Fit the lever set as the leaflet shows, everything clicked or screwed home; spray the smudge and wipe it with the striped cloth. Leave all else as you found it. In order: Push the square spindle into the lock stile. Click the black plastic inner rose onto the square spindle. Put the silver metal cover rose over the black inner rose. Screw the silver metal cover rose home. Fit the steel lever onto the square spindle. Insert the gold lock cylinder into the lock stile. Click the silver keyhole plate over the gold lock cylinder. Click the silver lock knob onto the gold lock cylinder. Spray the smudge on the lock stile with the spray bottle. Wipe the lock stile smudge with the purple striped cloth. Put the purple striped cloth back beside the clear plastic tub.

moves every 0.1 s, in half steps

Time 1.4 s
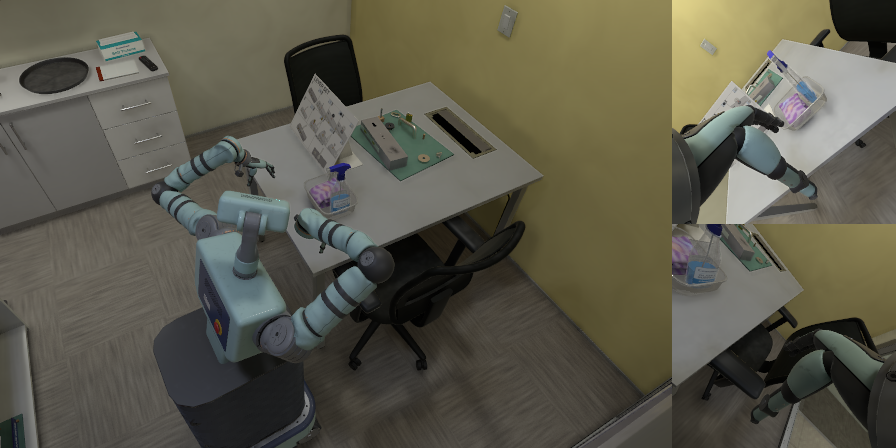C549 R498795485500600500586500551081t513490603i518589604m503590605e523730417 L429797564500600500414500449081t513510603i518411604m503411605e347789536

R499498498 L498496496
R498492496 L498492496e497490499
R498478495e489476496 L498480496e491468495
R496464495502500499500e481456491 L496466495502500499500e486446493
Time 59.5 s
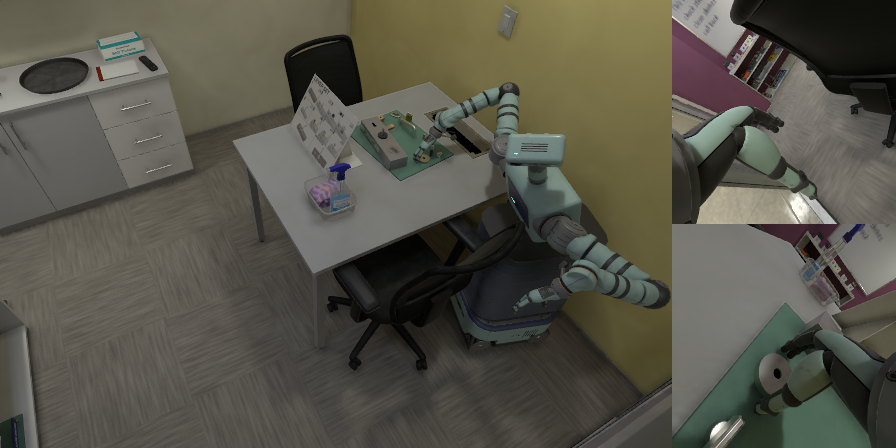C549 R606853665500600500414500449074t513496604i520583605m506583605e690777686 L656815439500600500599500516081t513510603i518411604m503411605e748797441

hold
R502498499
Rt500504500i500497500m500497500
Rt500509500i500492500m500491500
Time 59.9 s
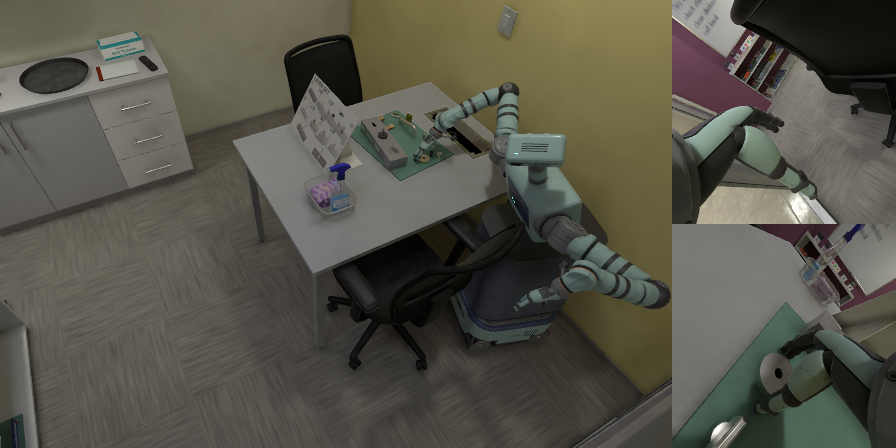C549 R606853665500600500414500450070t513498604i520581605m506581605e690777687 L656815439500600500599500516081t513510603i518411604m503411605e748797441

Rt500513500i500488500m500487500
Rt500512500i500488500m500488500
Rt500503500i500499500m500499500
Rt500507500i499499500m500498500
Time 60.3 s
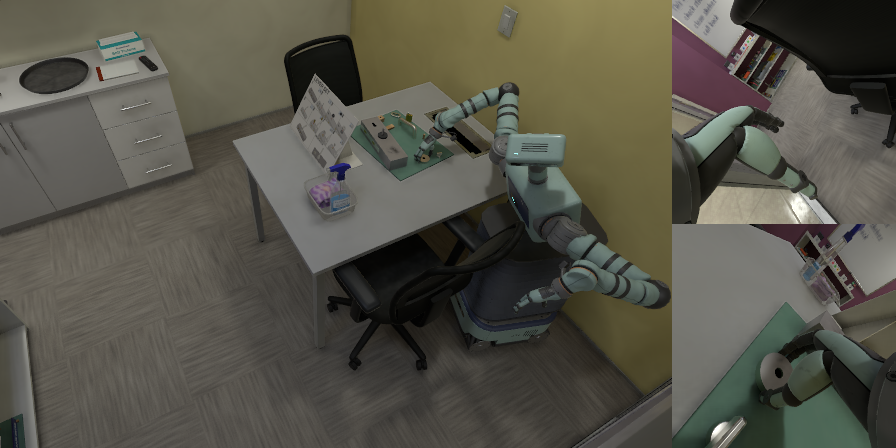C549 R606853665500600500414500450053t513507604i520572605m506572605e690777687 L656815439500600500599500516081t513510603i518411604m503411605e748797441

Rt500512499i499497500m500496499
Rt500513499i499495500m500494499
Rt500512499i500493500m499492499
hold
Rt501512499
Rm500492499
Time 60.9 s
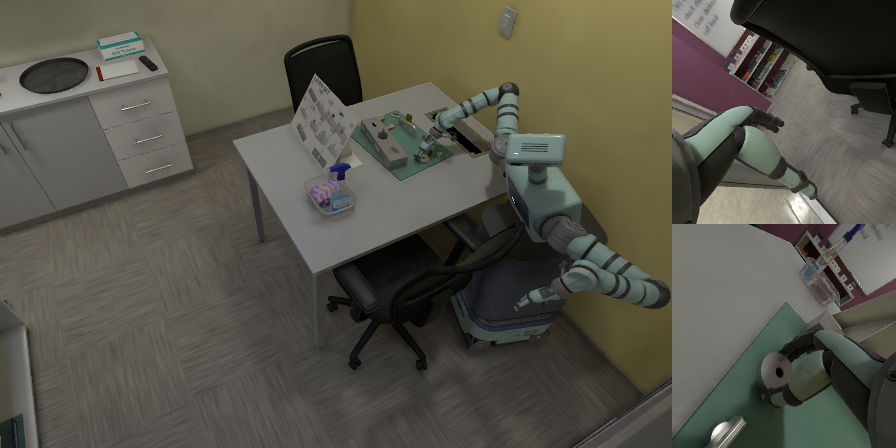C549 R606853665500600500414500450050t513509604i520571606m505572605e690777687 L656815439500600500599500516081t513510603i518411604m503411605e748797441

hold
R501492502
R492470506500502500500e503504501
R479448512
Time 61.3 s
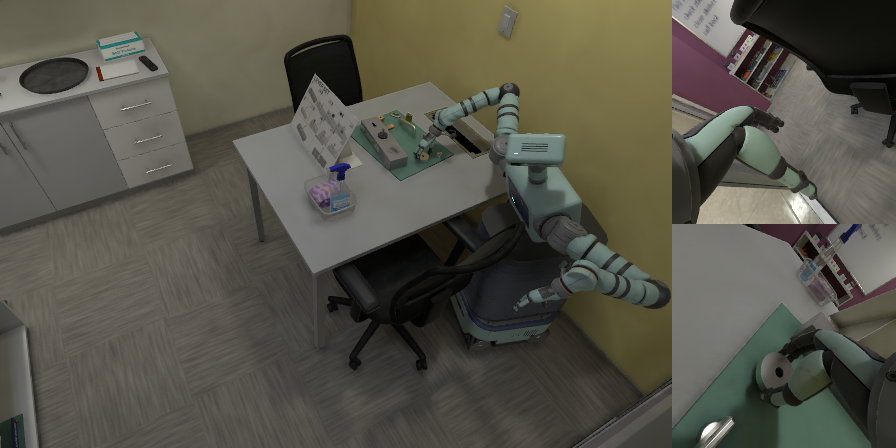C549 R604849666500600500413500450050t513509604i520571606m505571605e691777687 L656815439500600500599500516081t513510603i518411604m503411605e748797441

R456438524500504500500
R433438535500506500500
R423442539500506500500
R422444540501506502500
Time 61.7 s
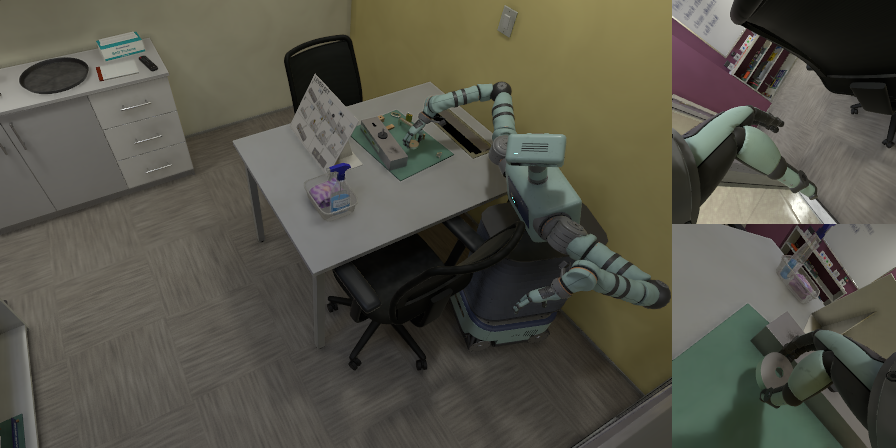C549 R592838673501600500412501453050t513509604i520571606m505571605e682777688 L656815439500600500599500516081t513510603i518411604m503411605e748797441

R420444541501508502500
R421448543501508502500
R419452544501508502500
R417456544501508502500
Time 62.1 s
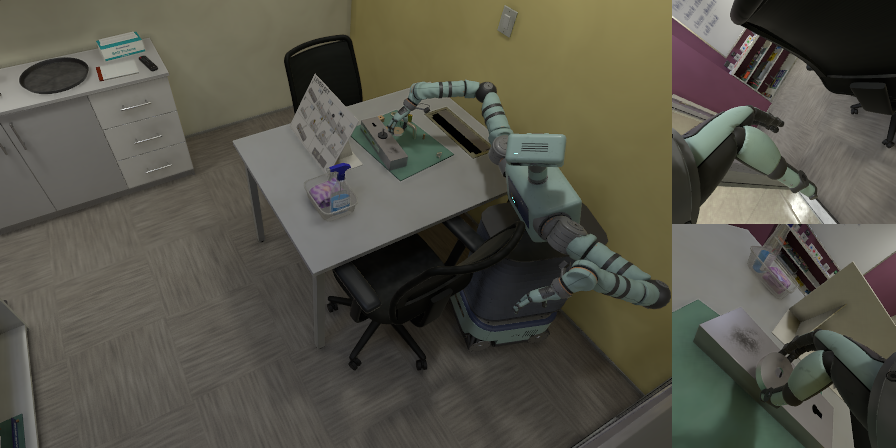C549 R571825683500600499409500459050t513509604i520571606m505571605e666778688 L656815439500600500599500516081t513510603i518411604m503411605e748797441

R422466540501508502500
R434478534503506501500
R456500524503504501500
R475518513
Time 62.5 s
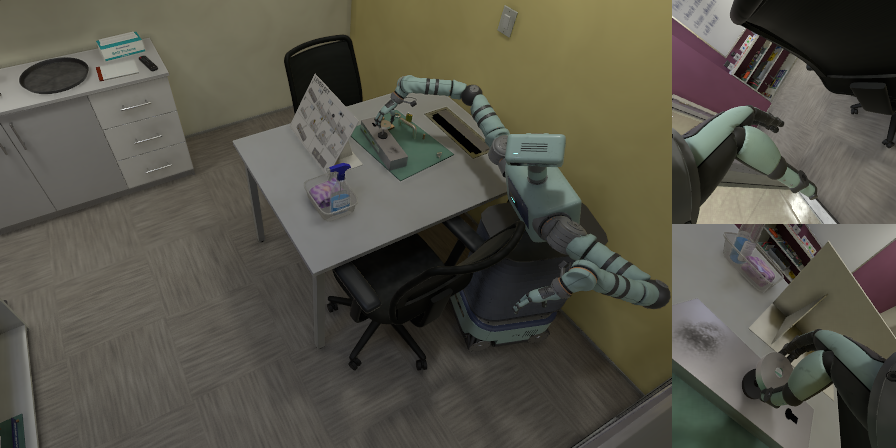C549 R558823690501600499407500462050t513509604i520571606m505571605e650780685 L656815439500600500599500516081t513510603i518411604m503411605e748797441

R492514506t499513499
hold
R503498501
R502498499501502502500
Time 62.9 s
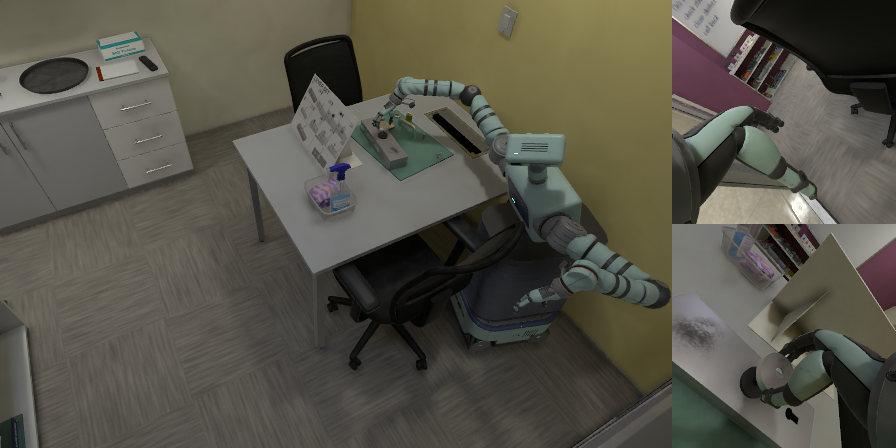C549 R557825690500600500407500463050t512509604i520571606m505571605e649780685 L656815439500600500599500516081t513510603i518411604m503411605e748797441

hold
hold
R503496501
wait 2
R504506498
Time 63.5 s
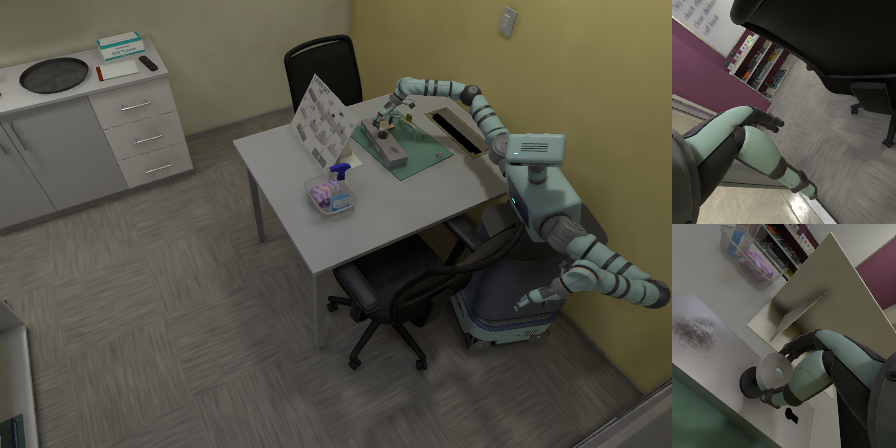C549 R557825691500600500407500463050t512509604i520571606m505571605e649780685 L656815439500600500599500516081t513510603i518411604m503411605e748797441

R504514498502498499500
R504516498
R504514498t502513499i499494500
R502510499
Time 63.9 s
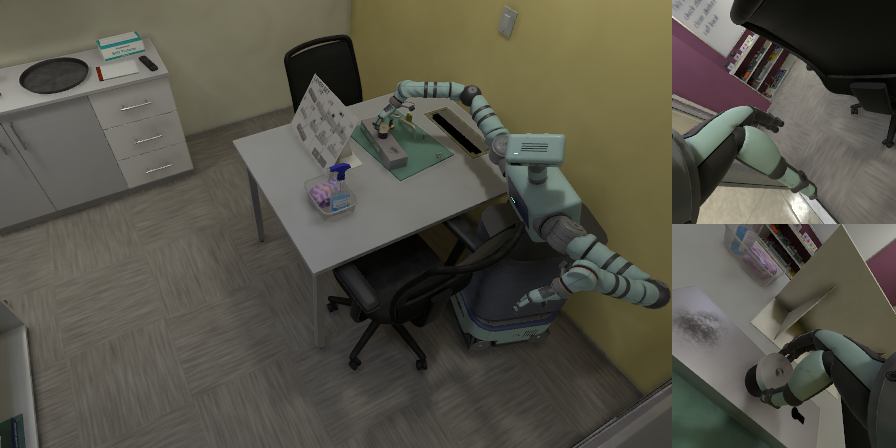C549 R558829690500600501407500462050t512509604i520571606m505571605e650781685 L656815439500600500599500516081t513510603i518411604m503411605e748797441

R502506499
R502502499
hold
hold
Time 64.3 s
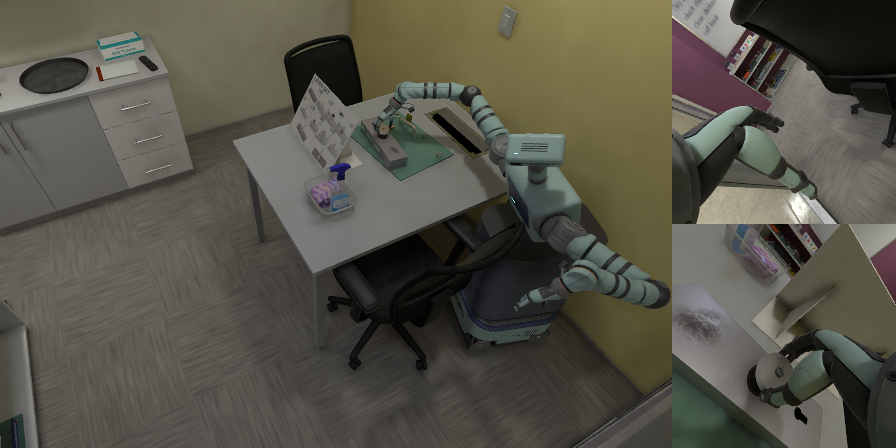C549 R558831690500600501407500462050t513509605i520571606m505571605e649781685 L656815439500600500599500516081t513510603i518411604m503411605e748797441

R502510499
R502524499
R503524501
R503518501
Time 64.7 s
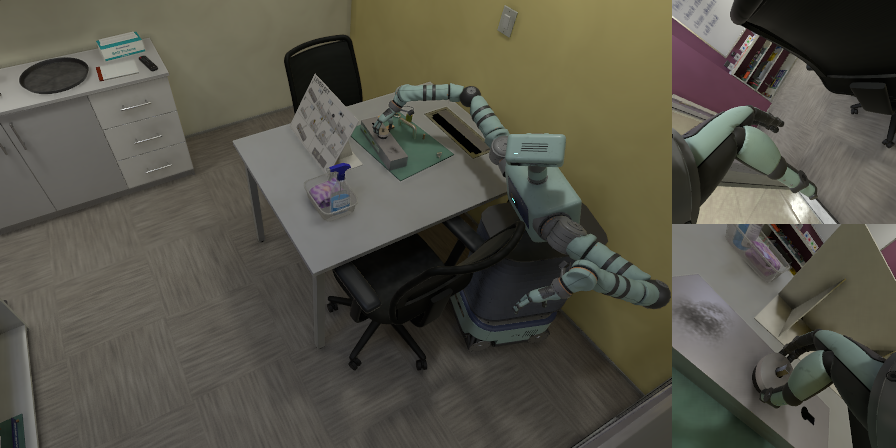C549 R558834690500600501407500462050t513509605i520571606m505571605e649781685 L656815439500600500599500516081t513510603i518411604m503411605e748797441

R502512499
R502508499t499513498
R502504499
hold
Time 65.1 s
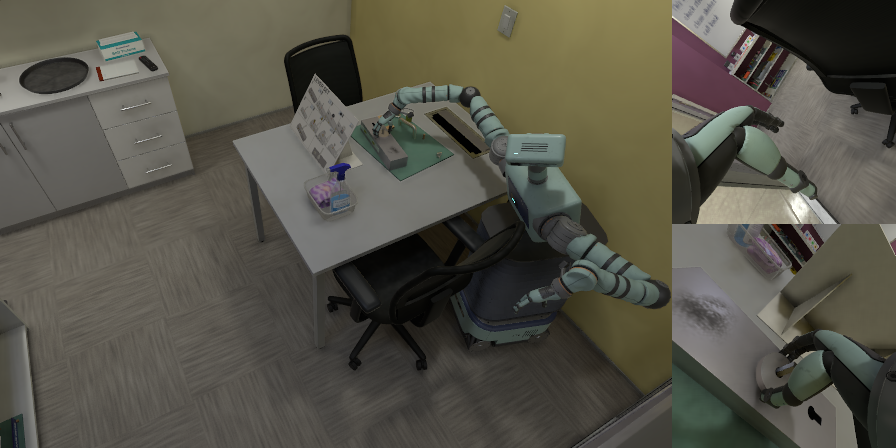C549 R558838690500600501407500462050t513509604i520571606m505571605e649782685 L656815439500600500599500516081t513510603i518411604m503411605e748797441

hold
R502498499500526500500t500517498i499492499m500491499
R502498499500554500500t500519498
R502498499500574500500
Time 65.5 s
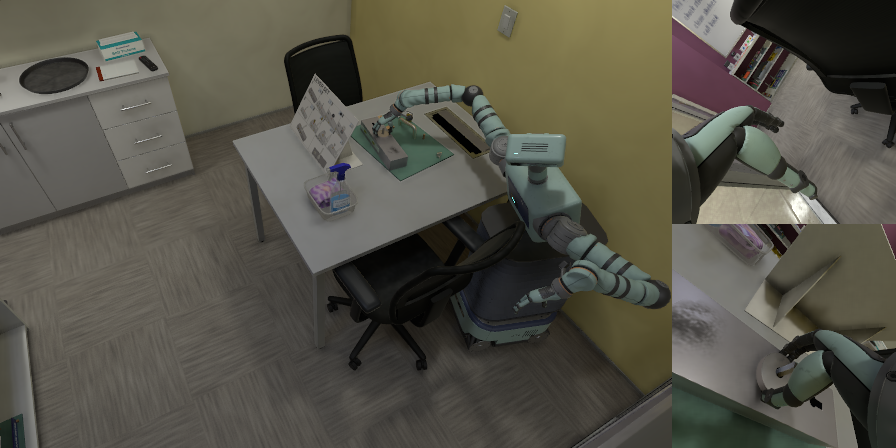C549 R558838690501600501401501489049t512509604i520571605m505571605e651781686 L656815439500600500599500516081t513510603i518411604m503411605e748797441

R502498499500588500500
R502498499500594500500
R500498500500598500500
R498498501500600500500t502517498i499491500m500489498
